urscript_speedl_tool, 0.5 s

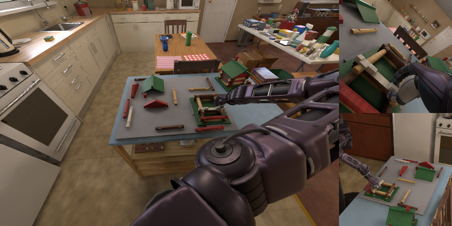R 276 470 449, 1 100 2, -9 -2 100, 22, tips 12 22 105, 20 57 105, 5 57 106, -8 34 48, -18 34 44. Base. Head -45 49. Camera 1357, 0 76 65, 100 0 0

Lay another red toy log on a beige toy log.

speedl(in_tool([0.001, -0.001, -0.025, 0.00, 0.00, 0.00]), a=5)
rq_move(171)
set_thumb([0.002, 0.002, 0.000])
set_index([0.000, 0.000, 0.000])
set_middle([0.000, 0.000, 0.000])
set_ring([0.000, -0.001, 0.010])
set_little([0.002, -0.005, 0.006])
set_base([0.000, 0.000, 0.000])
set_head([0.00, 0.00])
